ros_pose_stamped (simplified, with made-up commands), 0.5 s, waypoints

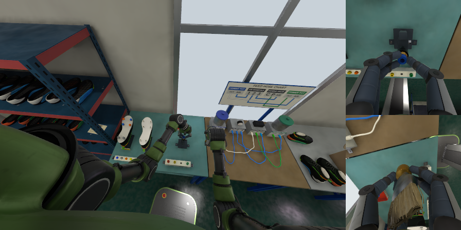R 526 -125 240, 0 0 -100, -100 -3 0, 25, tips 0 -22 145, 12 21 146, -12 20 146. L 549 50 173, 0 1 -100, 9 -100 -1, 11, tips 0 15 145, 12 -12 146, -12 -14 146. Base. Camera 106 20 1023, 59 17 -79, 27 -96 0
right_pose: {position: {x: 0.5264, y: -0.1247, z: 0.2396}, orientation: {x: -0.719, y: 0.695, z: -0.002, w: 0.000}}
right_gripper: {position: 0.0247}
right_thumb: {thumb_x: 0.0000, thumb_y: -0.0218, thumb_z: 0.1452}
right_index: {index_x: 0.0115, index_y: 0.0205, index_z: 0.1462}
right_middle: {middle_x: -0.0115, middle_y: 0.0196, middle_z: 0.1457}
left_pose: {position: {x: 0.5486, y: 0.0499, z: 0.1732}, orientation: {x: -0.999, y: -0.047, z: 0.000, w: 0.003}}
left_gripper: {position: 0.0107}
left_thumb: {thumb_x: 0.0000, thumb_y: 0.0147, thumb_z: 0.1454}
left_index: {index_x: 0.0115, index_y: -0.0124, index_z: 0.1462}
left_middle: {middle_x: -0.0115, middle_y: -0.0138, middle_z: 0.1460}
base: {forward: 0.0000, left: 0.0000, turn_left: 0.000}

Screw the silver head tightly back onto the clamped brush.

right_pose: {position: {x: 0.5265, y: -0.1247, z: 0.2398}, orientation: {x: -0.719, y: 0.695, z: -0.002, w: 0.000}}
right_gripper: {position: 0.0102}
right_thumb: {thumb_x: 0.0000, thumb_y: -0.0062, thumb_z: 0.1402}
right_index: {index_x: 0.0115, index_y: 0.0074, index_z: 0.1420}
right_middle: {middle_x: -0.0115, middle_y: 0.0093, middle_z: 0.1426}
left_pose: {position: {x: 0.5489, y: 0.0499, z: 0.1729}, orientation: {x: -0.999, y: -0.047, z: 0.000, w: 0.003}}
left_gripper: {position: 0.0277}
left_thumb: {thumb_x: 0.0000, thumb_y: 0.0237, thumb_z: 0.1455}
left_index: {index_x: 0.0115, index_y: -0.0231, index_z: 0.1463}
left_middle: {middle_x: -0.0115, middle_y: -0.0246, middle_z: 0.1461}
base: {forward: -0.0001, left: 0.0000, turn_left: 0.000}
